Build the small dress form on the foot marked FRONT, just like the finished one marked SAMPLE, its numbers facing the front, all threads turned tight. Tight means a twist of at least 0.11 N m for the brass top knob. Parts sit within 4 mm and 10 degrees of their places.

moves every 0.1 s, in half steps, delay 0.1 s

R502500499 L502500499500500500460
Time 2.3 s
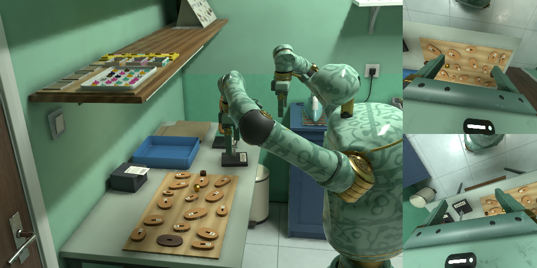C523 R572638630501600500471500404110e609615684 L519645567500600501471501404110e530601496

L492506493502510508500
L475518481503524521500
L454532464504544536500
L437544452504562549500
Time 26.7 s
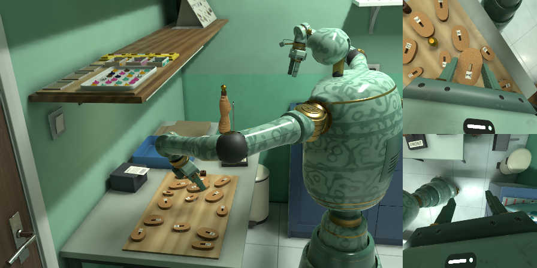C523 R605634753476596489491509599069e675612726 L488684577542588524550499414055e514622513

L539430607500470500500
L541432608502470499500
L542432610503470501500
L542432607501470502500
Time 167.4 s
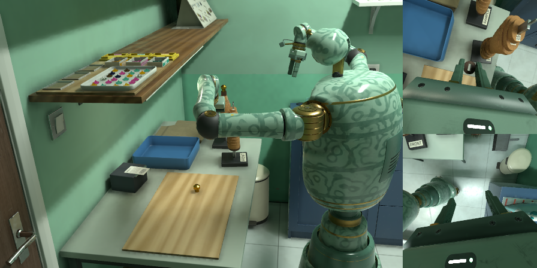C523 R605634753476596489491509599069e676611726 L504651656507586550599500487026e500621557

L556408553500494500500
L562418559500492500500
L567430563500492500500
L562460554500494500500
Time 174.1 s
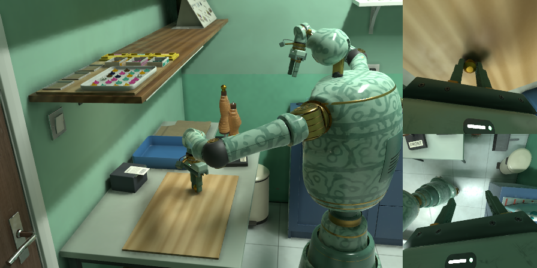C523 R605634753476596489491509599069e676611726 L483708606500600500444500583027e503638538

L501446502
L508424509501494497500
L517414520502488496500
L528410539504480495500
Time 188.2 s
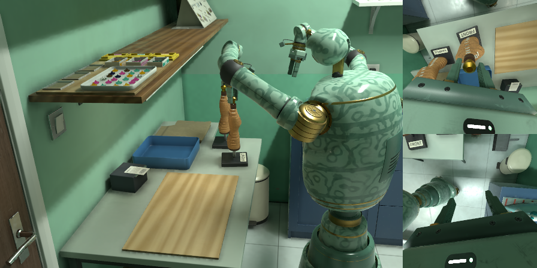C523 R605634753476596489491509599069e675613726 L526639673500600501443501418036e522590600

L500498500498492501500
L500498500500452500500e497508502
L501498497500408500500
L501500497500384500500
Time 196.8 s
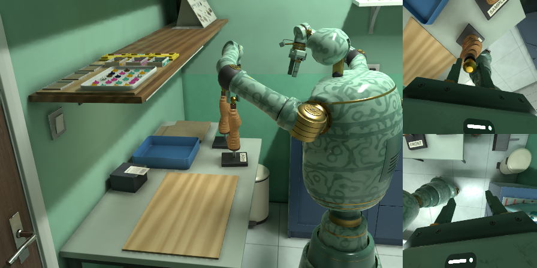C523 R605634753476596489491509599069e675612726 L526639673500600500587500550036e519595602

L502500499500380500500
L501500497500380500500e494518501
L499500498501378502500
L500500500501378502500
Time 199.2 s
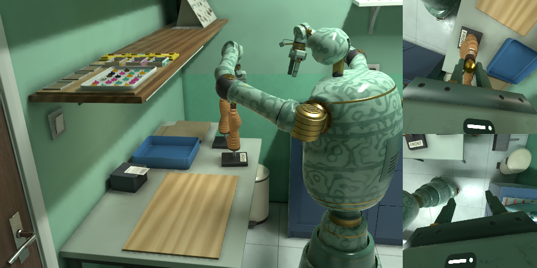C523 R605634753476596489491509599069e675612726 L526639673500600500401500511027e517603603

L503500501500620500500e503490501
L503500501498622501500
L504500500498624501500
L504500500499622498500
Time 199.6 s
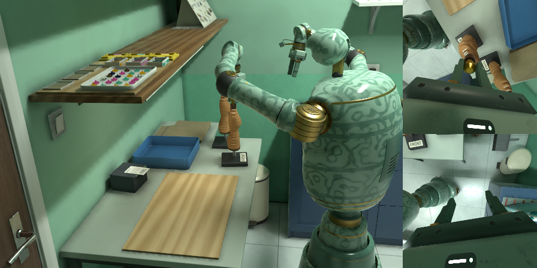C523 R605634753476596489491509599069e675612726 L526639673499600500445500583027e518600603

L503500498499622498500
L503500498499622498500
L503500498498620501500
L503500498498622501500
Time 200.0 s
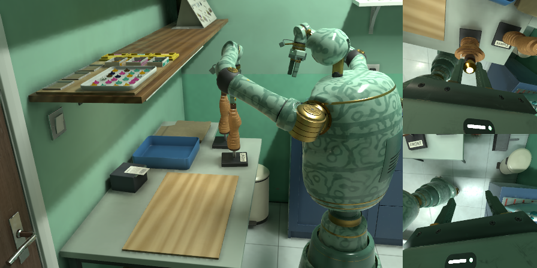C523 R605634753476596489491509599069e675612726 L526639673500600501529499596027e518597602

L503500498497622499500
L503500498497622499500
L503500498498622501500
L503500498498622501500
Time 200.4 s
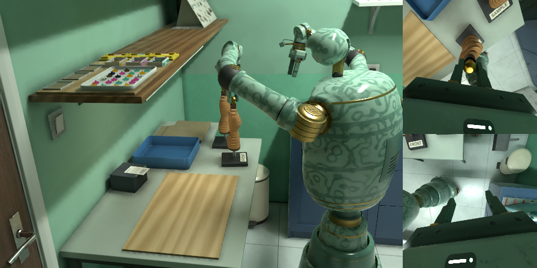C523 R605634753476596489491509599069e675612726 L526639673500600500592500539027e520594601

L502500496498620501500e501498502
L502500496498622501500
L502500496500622500500
L502500496499622498500
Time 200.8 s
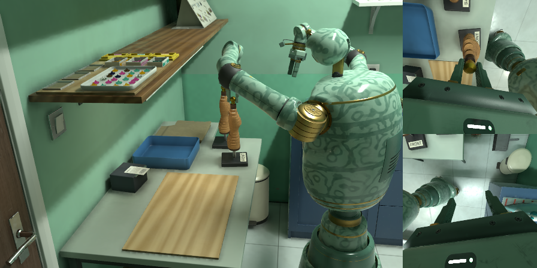C523 R605634753476596489491510599069e675612726 L526640673500600500589500454027e520593601

L501500497498620501500
L501500497498622501500
L501500497497622499500
L501500497497622499500
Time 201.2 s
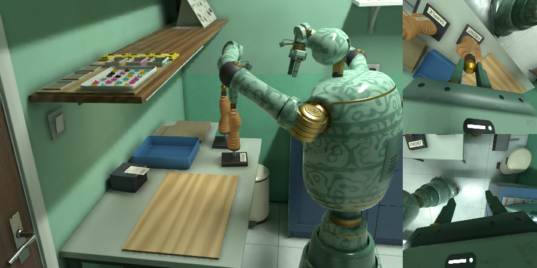C523 R605634753476596489491509599069e675612726 L526640673500600501521501402027e521591601

L501500497498622501500
L501500497498614501510
L501500497497572499509
hold
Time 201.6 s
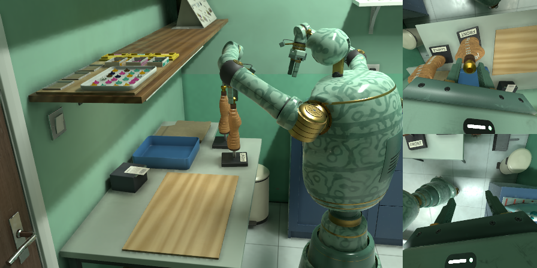C523 R605634753476596489491509599069e675612726 L526640673500600500443500418037e521590601

L500498500500504500500
L500498500501492502500
L502498499501454502500
L502498499500414500500
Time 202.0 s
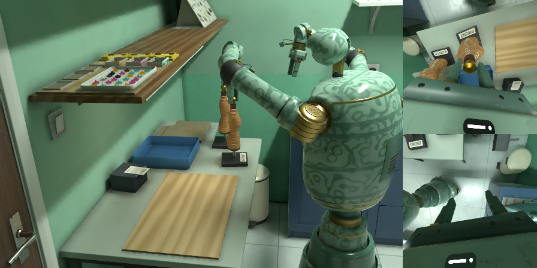C523 R605634753476596489491509599069e675612726 L526640673500600500443500418036e522590601

L500500500500392500500
L500500500500388500500
L501500497502386499500e492510498
L501498497503386501500
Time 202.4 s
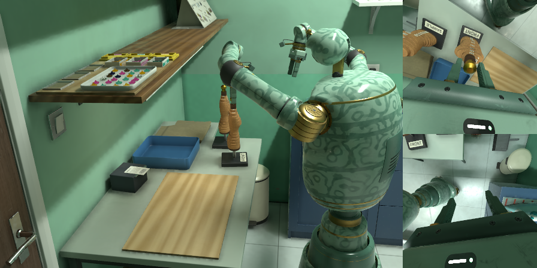C523 R605634753476596489491509599069e675612726 L526640673500600500516500401036e522590601

L501498497501386502500
L500500500500386500500
L500500500500386500500
L502500499500386500500
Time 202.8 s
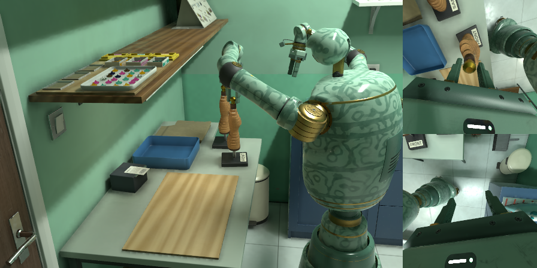C523 R605634753476596489491509599069e675612726 L526640673500600500583500444036e521592601

L502498499501386502500e495514503
L502498499501388502500
L500500500501388502500
L499500498500386500500
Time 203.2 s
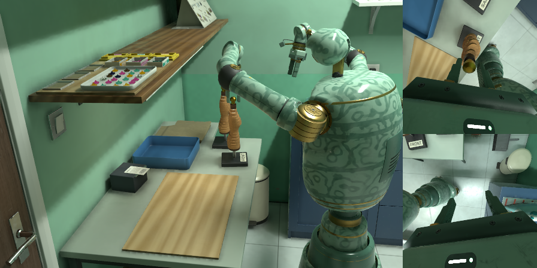C523 R605634753476596489491509599069e675612726 L526640673500600500598500522036e520594602

L501498497502386499500
L501498497501386502500
L502500499501386502500
L500500500500388500500
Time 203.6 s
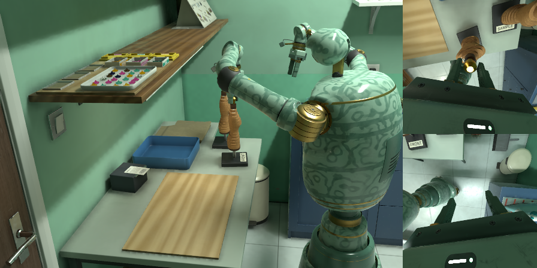C523 R605634753476596489491509599069e675612726 L526640673500600500550500587036e519596602

L500500500500386500500
L500498500500386500500
L502500499501386502500
L502500499500394500500
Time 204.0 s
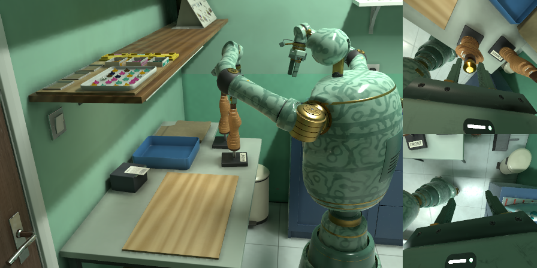C523 R605634753476596489491509599069e675612726 L526640673500600500471500596036e519598602

L501500497500432500500
L501498497500474500500
hold
hold
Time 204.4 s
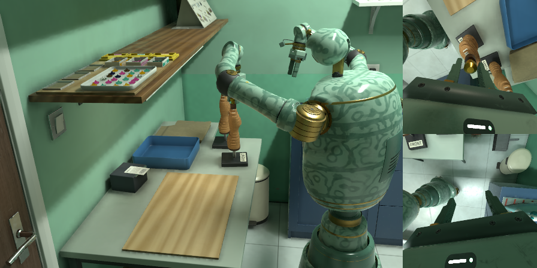C523 R605634753476596489491509599069e675612726 L526640673500600500435500576036e518600602

L500496500
L499494498500500500486
hold
hold
hold
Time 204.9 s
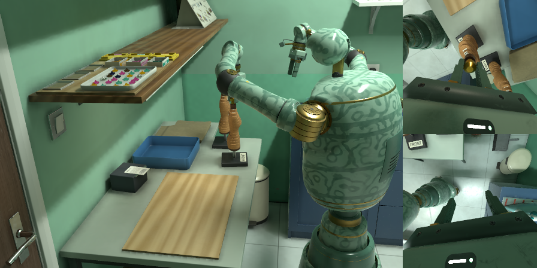C523 R605634753476596489491510599069e675612726 L526639673500600500435500576027e518599603

L501498497500508500493
L501498497500548500500
L501498497500590500500
L501498497500612500500e501494497
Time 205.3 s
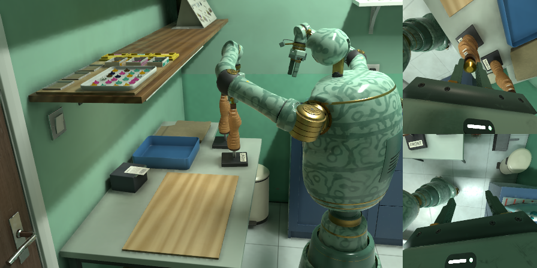C523 R605634753476596489491509599069e675612726 L526639673500600500446500584027e518599602

L501498497500618500500
L501498497500620500500
L501498497500618500500
L501498497499616498500
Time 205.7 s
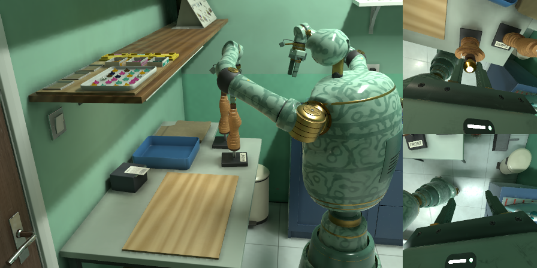C523 R605634753476596489491509599069e675613726 L526639673500600500526500597027e519597602

L501498497497618499500
L501498497498618501500
L501498497500616500500
L501498497500616500500
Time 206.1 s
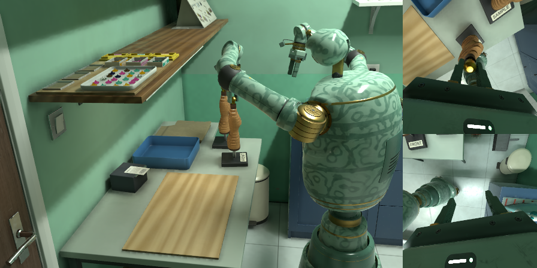C523 R605634753476596489491509599069e675613726 L526639673500600500589500545027e520594601

L501498497500618500500
L501498497498618501500
L501498497498618501500
L501498497500618500500
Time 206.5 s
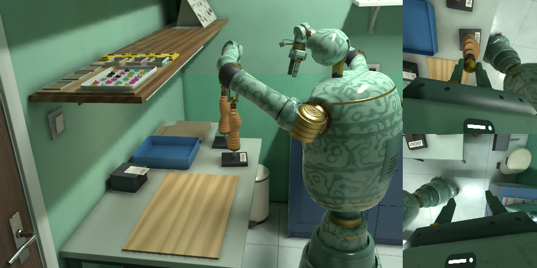C523 R605634753476596489491510599069e675613726 L526639673500600500593500463027e520592601

L501498497500618500500
L501498497497618499500
L503498498498620501504
L503498498500620500492
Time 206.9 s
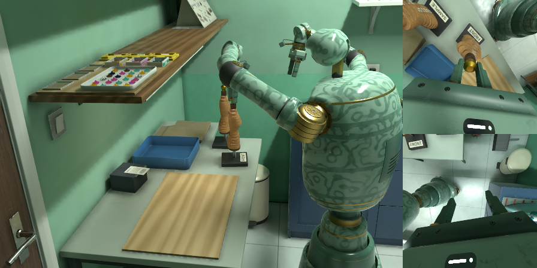C523 R605634753476596489491510599069e675613726 L526639673500600500534500406028e521591601

L502498496499612498500
L502498496499572498500
L502498496498530501500
hold
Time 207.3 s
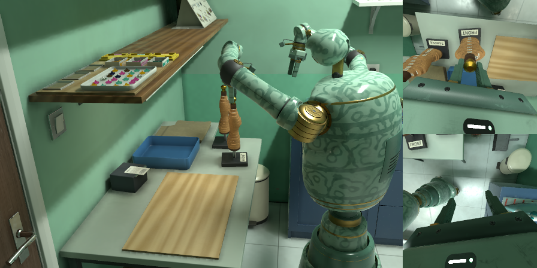C523 R605634753476596489491510599069e675613726 L526639673500600501464501407028e522590601

hold
hold
hold
L501498497500500500500
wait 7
L501498497500500500533
hold
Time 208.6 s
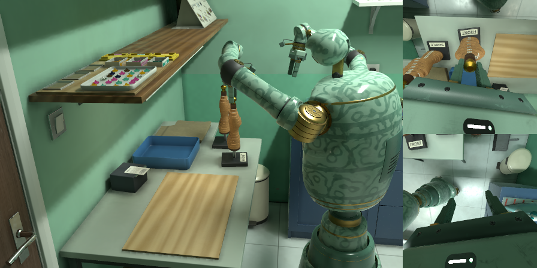C523 R605634753476596489491510599069e675613726 L526639673500600500461500408027e522590601

L502498496
hold
hold
hold
L499494498
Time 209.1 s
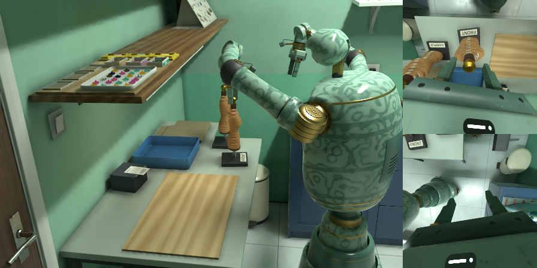C523 R605634753476596489491509599069e675613726 L526639673500600500461500408060e522590601

L499472498
L501444497
L506424487
L512424472501498502500
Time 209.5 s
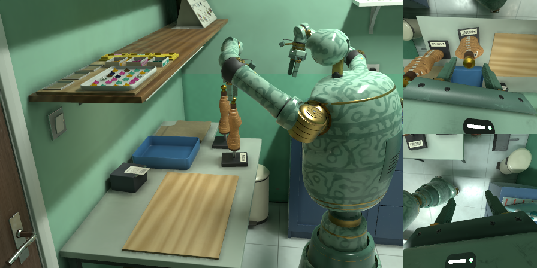C523 R605634753476596489491509599069e675613726 L526634673500600500461500408060e524587601

L522456447
L534490424499500498500
L545504404
L551502393
